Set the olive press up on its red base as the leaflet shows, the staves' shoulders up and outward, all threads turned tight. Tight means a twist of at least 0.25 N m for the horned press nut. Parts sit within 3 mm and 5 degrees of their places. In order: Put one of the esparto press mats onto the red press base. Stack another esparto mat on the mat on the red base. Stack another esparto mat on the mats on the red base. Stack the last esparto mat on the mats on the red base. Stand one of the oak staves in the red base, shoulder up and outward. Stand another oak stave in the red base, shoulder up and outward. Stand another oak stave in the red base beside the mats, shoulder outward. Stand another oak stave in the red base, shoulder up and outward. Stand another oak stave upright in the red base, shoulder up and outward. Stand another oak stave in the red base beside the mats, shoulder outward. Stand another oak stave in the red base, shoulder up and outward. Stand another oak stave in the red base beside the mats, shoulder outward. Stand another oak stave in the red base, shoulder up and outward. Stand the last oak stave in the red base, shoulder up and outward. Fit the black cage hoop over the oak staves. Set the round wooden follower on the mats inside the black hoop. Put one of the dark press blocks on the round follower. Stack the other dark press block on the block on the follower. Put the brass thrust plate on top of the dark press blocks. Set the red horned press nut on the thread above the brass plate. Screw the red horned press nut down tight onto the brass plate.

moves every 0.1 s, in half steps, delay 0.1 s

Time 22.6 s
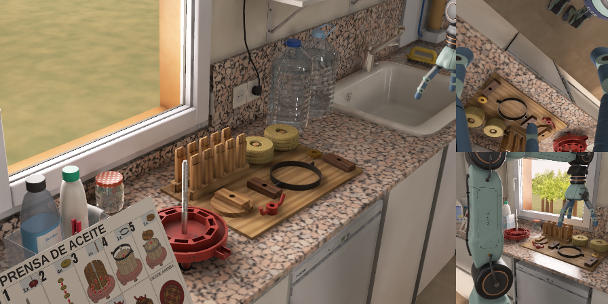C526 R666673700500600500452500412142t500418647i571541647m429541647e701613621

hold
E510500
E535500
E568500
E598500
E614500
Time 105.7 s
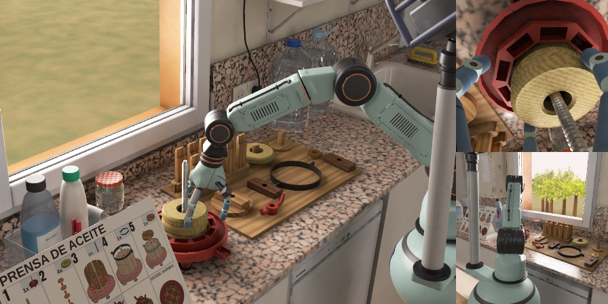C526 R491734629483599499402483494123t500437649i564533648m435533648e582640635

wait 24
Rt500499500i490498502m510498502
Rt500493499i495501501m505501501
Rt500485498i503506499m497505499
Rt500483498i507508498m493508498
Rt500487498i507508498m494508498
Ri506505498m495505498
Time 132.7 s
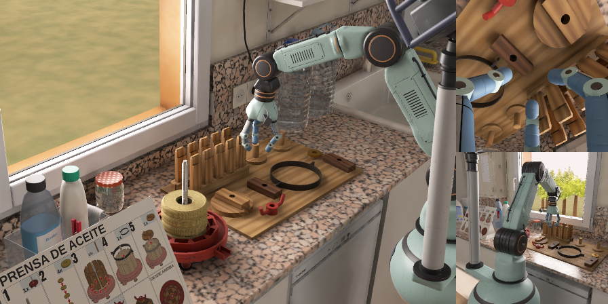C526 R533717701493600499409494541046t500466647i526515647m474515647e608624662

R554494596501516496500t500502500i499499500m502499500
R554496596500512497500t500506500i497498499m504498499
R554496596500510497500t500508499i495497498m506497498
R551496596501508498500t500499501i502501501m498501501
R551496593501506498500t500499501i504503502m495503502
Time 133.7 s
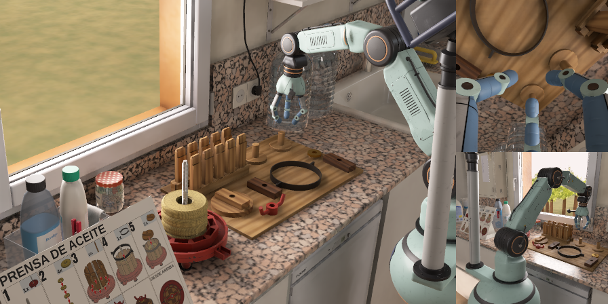C526 R557715746496600499417497556039t500472647i524514647m476514647e613631681

hold
hold
B500502500
R500500500 B499505500
B499509500
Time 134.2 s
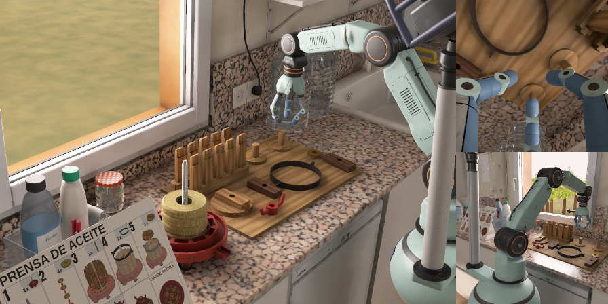C526 R557715745496600500417497556040t500472647i524514647m476514647e613631681

B500512500
B500516500
B499519500
B499522501
B499526501
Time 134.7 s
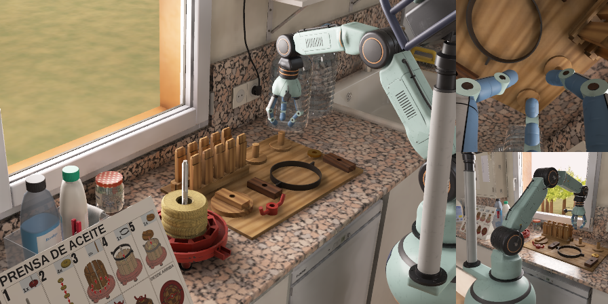C526 R553715740496600500417497556040t500472647i524514647m476514647e609631675

B499528500
B499530500
B499532500
B499535501
B499536501
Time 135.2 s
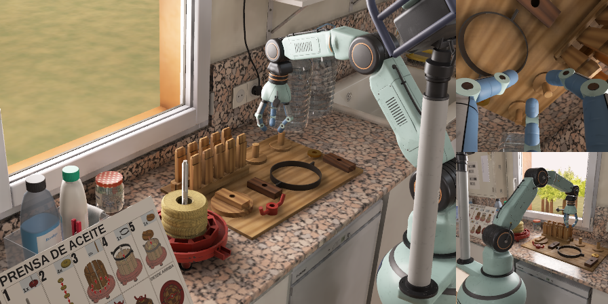C526 R543715727496600500417497556040t500472647i524514647m476514647e599631663

B499538500
B499538500
B499539500
B498539501
B498539501
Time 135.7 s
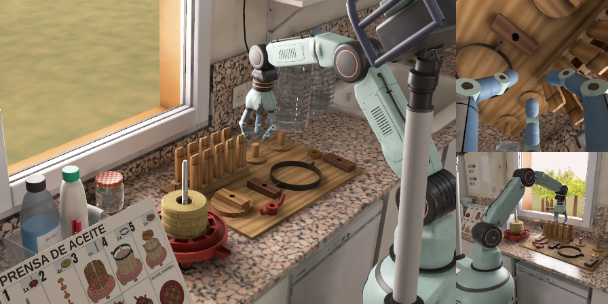C526 R530715711496600500417497556040t500472647i524514647m476514647e587631647

B499538501
B499537500
B499536500
B499535500
B499534500
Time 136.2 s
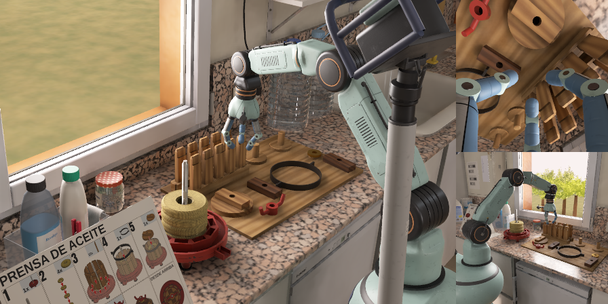C526 R517715695496600500417497555040t500472647i524514647m476514647e574631630

B499531500
B499528501
B499526501
B499523500
B499521500
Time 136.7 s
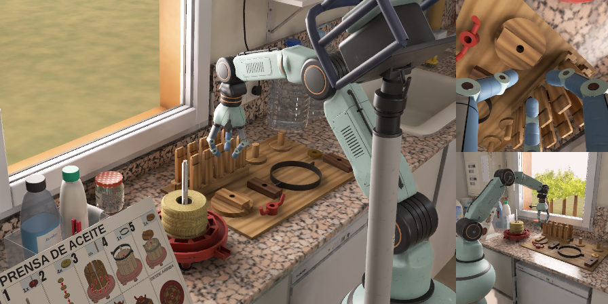C526 R507715681496600500417497555040t500472647i524514647m476514647e564631617

B499517500
B500513500
B500510500
B500507500
hold
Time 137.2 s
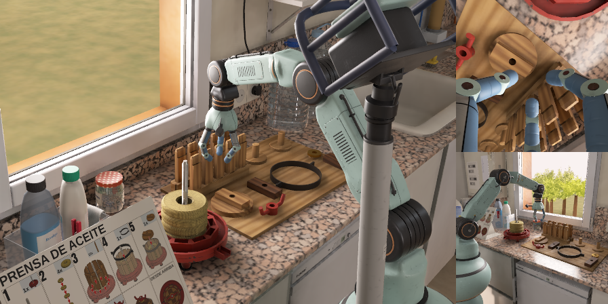C526 R502715675496600500417497555040t500472647i524514647m476514647e559631611

B502504500
B506509501
B512517501
B516524501
B519530500
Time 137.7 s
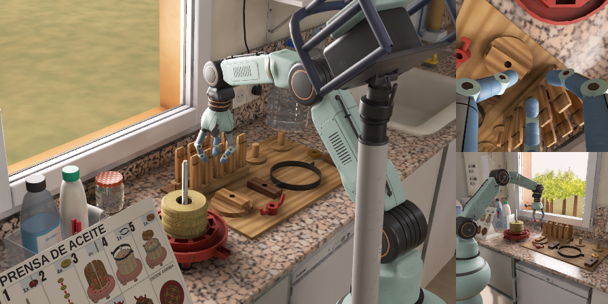C526 R499715673496600500417497555040t500472647i524514647m476514647e554631609

B521532500
B522533501
B522532501
B519530501
B516525501
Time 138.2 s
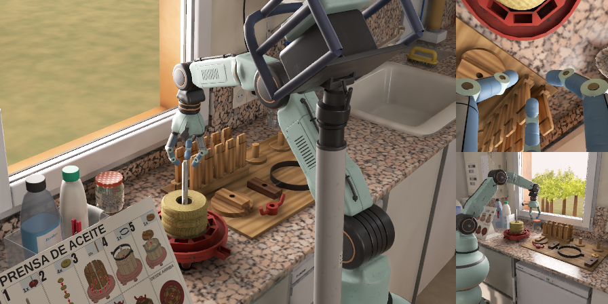C526 R477715666496600500416497555040t500472647i524514647m476514647e534631603

B512519501
B508512500
hold
hold
hold
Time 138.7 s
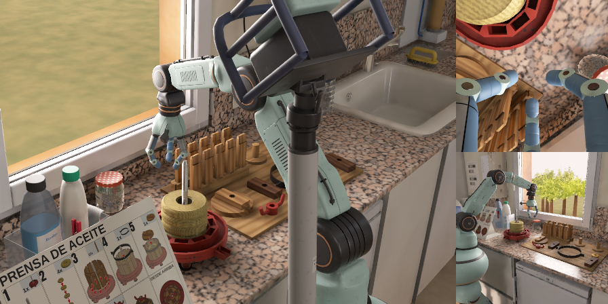C526 R466715663497600500416497555040t500472647i524514647m476514647e524631599

R502500501
hold
hold
hold
R502500504
